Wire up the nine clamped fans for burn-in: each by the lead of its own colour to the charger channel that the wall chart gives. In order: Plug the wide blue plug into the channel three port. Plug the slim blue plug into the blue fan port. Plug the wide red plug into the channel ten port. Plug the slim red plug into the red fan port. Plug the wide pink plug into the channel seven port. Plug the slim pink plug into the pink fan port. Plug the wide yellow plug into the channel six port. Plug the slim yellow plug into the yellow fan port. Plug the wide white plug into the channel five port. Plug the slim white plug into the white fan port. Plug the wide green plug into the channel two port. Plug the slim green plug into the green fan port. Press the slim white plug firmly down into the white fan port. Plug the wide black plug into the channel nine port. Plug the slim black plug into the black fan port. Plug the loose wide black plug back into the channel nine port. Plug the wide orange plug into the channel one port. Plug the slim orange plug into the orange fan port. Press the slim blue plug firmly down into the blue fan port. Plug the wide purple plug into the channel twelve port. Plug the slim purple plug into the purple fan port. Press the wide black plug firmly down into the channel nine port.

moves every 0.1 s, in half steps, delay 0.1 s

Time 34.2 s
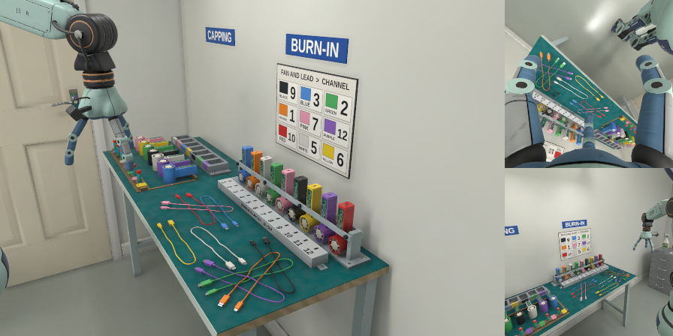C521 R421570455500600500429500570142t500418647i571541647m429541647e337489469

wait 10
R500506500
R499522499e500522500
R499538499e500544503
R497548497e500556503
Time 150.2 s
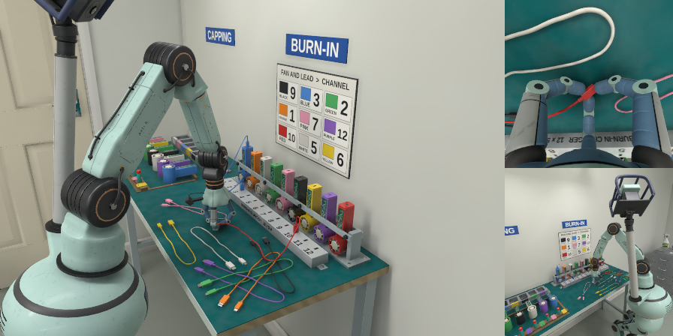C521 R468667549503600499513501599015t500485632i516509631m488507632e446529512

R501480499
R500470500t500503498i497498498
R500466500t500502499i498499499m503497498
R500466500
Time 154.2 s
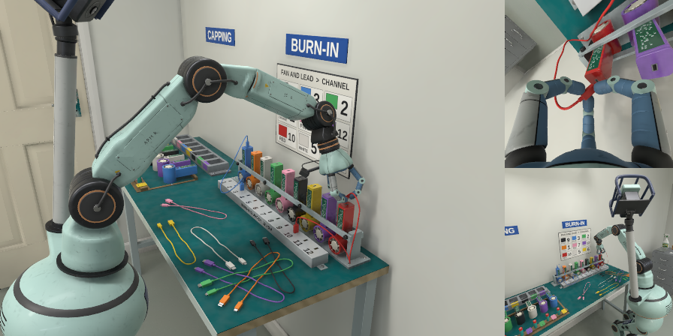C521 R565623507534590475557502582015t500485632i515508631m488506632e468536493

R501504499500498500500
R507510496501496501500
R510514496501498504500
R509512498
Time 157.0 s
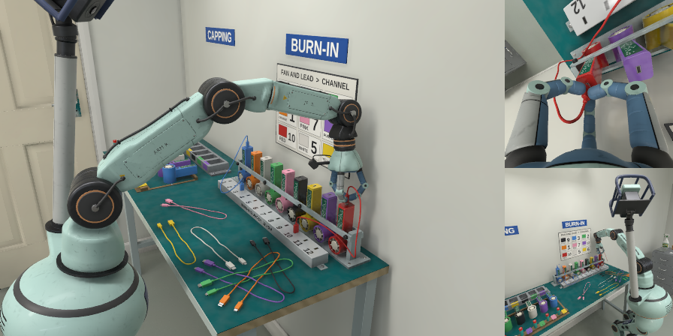C521 R564624510508598484548510587007t500486633i507504627m489508633e479549493

R497508503501514501500
R499508501
R499510501499498501500
R499510501499494501500
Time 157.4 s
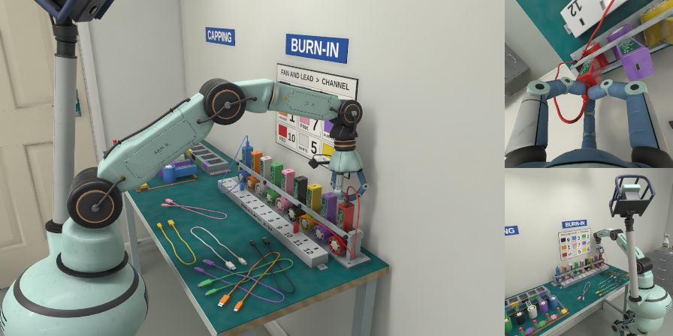C521 R564625510507599484554510584007t500486633i507504626m489508633e479549493

hold
hold
R500510503501496501500t500510493i497499498m513487488
R500512503501492501500t500514490i492496494m517485483
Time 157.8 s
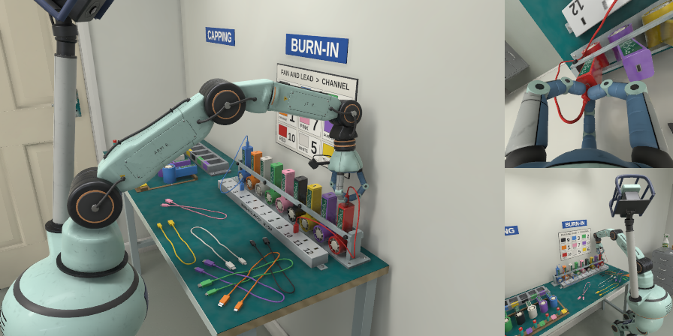C521 R564625510507598484551510585007t500486633i507503626m489508633e479549493

R497512503
R497512503m518485482
R497514503500506500500i494496495
R496514504500512500500
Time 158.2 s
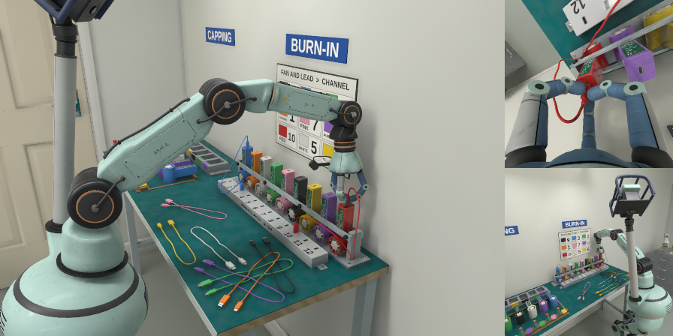C521 R565625510507598484549510587007t500486632i505503626m488507633e479549493

R496514504
R497514506500498503500i495497497
R497512506
Rt500511492i496498498m515489487
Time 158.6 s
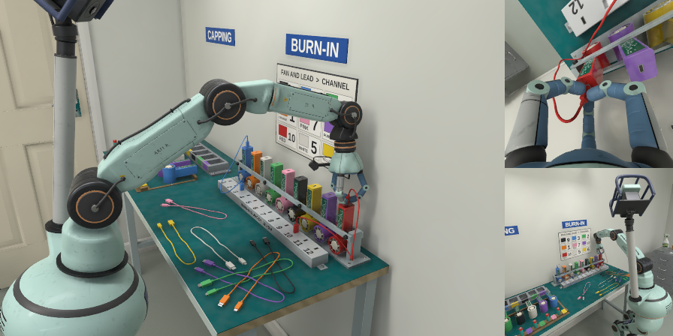C521 R565626510507598484552510585006t500486632i505503625m488506633e479550493

Rt500504498i499499500m506496497
Rt500499500i501501500m499500500
R496510504t500497500i503502500m498502500
Rt500497500m497502500
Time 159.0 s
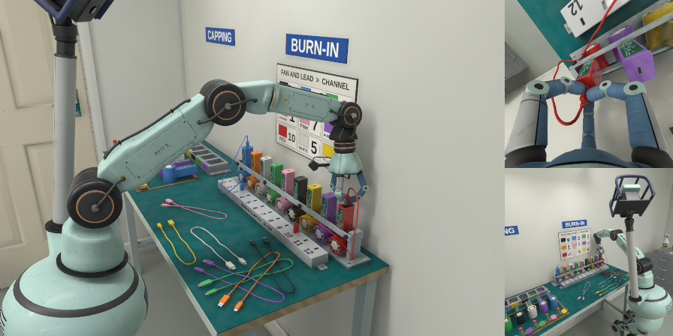C521 R564627511506598484552511585008t500485633i505503625m487507633e479550493

Rm498501500
hold
Ri504502504m499501500
Ri506503506
R503494497i506503506
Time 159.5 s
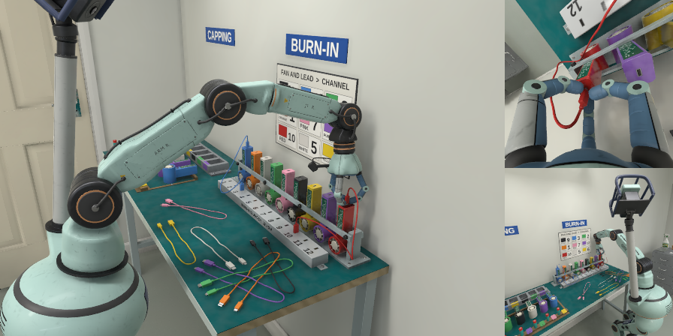C521 R564627511506598484552511585014t500482632i508505626m485508633e479550493

R503486494503500500500
R505478490508500503500i503502502
R506472489514500503500t500506500i497499501m505497499
R507474490515498505500t500505500i497498501m505497500
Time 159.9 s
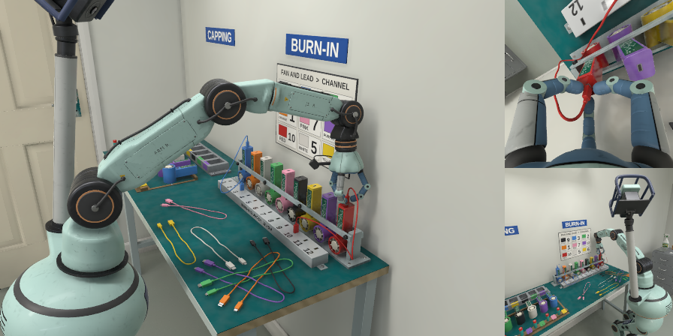C521 R565624509505599487552509585019t500482633i514508631m484509633e479549492

R506478492513498505500t500505500i496498501
R503490494508500503500t500504500i496498500m504498500
Rt500504500i496497500m505497500
Rt500504500i496497500m505497500
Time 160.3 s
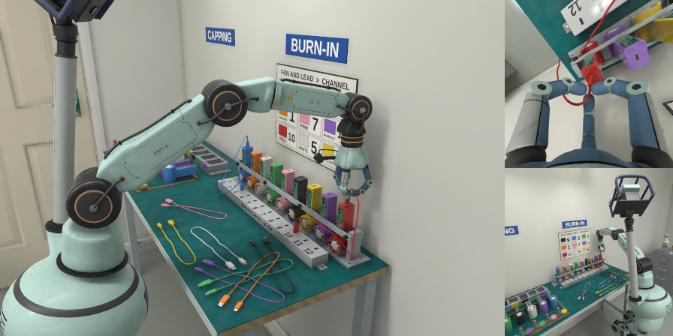C521 R566620508503600496551502586008t500489633i510506633m489506633e480549488

R499502501t500505500i496497500m505497500
R498502504t500505500i500500499m505497500
R495504507t500501499m506497499
R495508507t500505496i493496495m507495494
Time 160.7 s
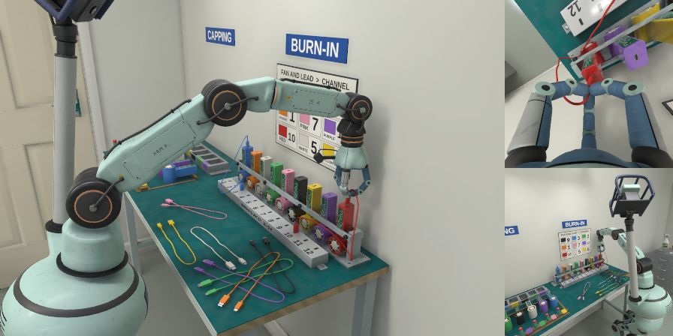C521 R566619508503600496551502586002t500492634i508505634m493505634e480549488

R495512507
R498514504
R501518501
R501520499
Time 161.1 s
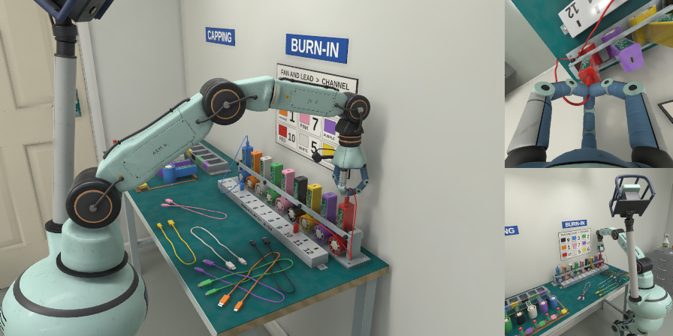C521 R565620509503600496551502586001t500492633i508504632m493504633e480548489

R503522497
hold
hold
R501512499m506496496
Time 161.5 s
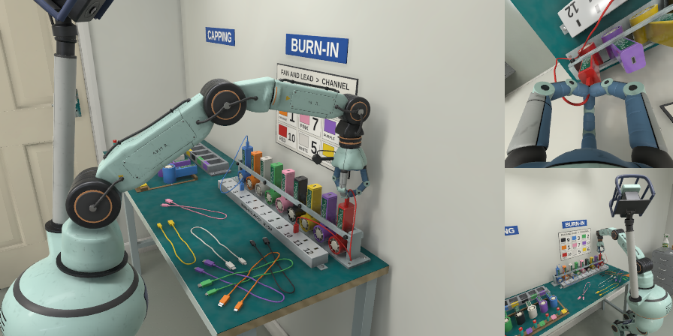C521 R565621509503600496551502586001t500492632i508505632m493504633e480549489

R501508499t500501499i498499499m502498498
R501504499t500493500i505503500m494503499
R501502499t500487502i510506501m489506500
R500498500t500488500i511506501m489506500
R500490500t500493500i507504501
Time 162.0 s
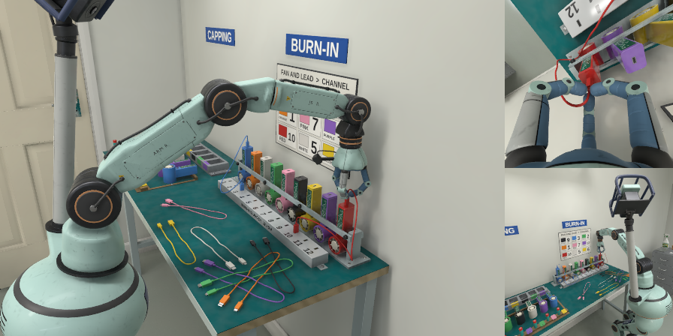C521 R565621509503600496551502586012t500485633i511507632m489507632e480549489

R496474504t500498499
R487458504
R466444496
R441438483500498500500
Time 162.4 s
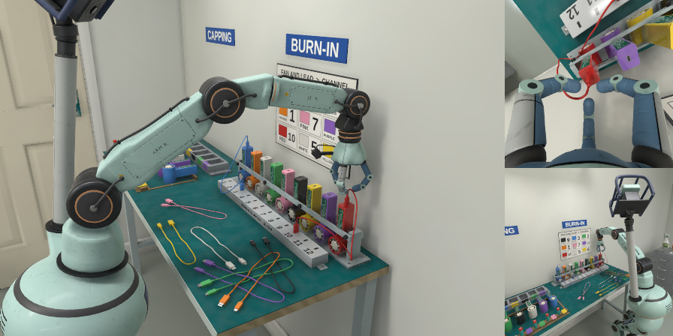C521 R564617510503600496551502586027t500479632i518511633m482511632e479547489

R412450467501496501500
R393470454501496504500
R383488461501496504500
R378500479501494504500
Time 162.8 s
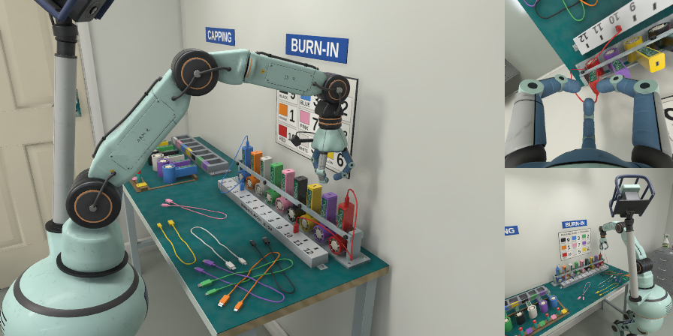C521 R546606503503600497549501587027t500479632i518511633m481511632e462528484

R378510512501492504500
R384516542501492504500
R395522566503494506500
R403526581503492506500
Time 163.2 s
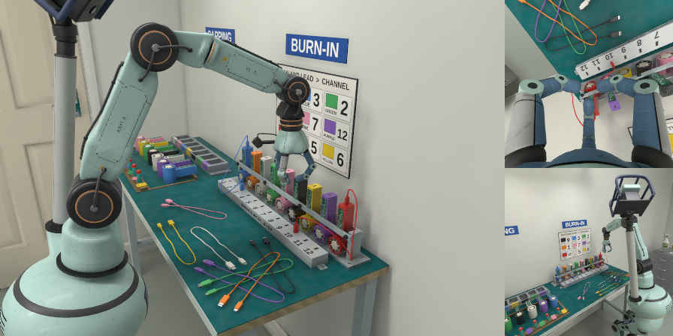C521 R521607505501600498545501589027t500479632i518511633m481511632e442515481

R406528587503492506500
R406526587504492504500
R407526585504492504500
R406526587504490504500
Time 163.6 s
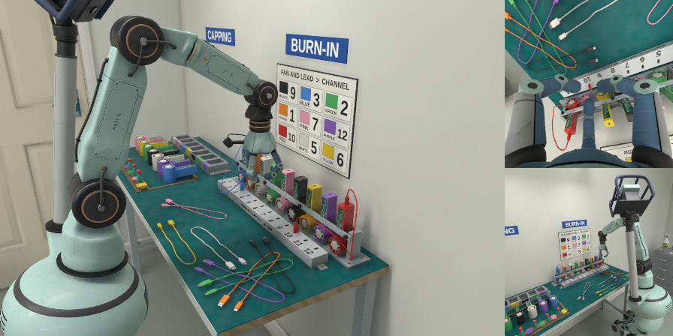C521 R500613523499600500540500592027t500479632i518511633m481511632e434512482

R409526587505490506500
R410526585505492506500
R406528587505492506500
R406528587506492503500
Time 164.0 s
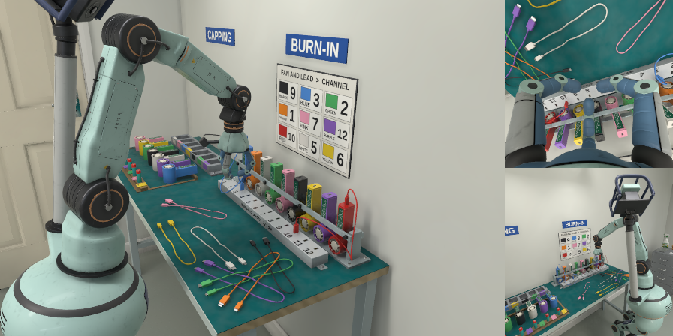C521 R480618541496600502533499594027t500479632i518511633m481511632e431512485

R409526587506490503500
R407526588505490506500
R407528588505492506500
R406528587506492503500
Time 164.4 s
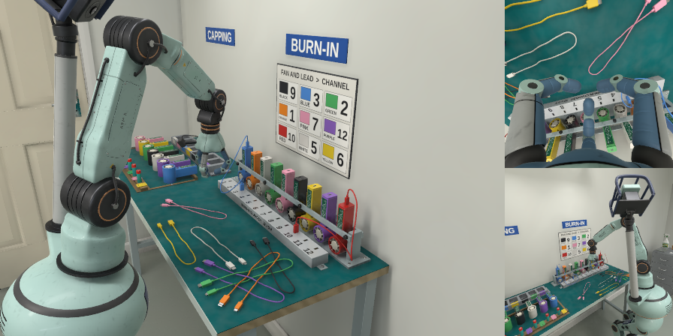C521 R460624560494600505527497596027t500479632i518511633m481511632e430514493

R407528588506492503500
R409528587506492503500
R406530589506494503500
R409536584504494504500
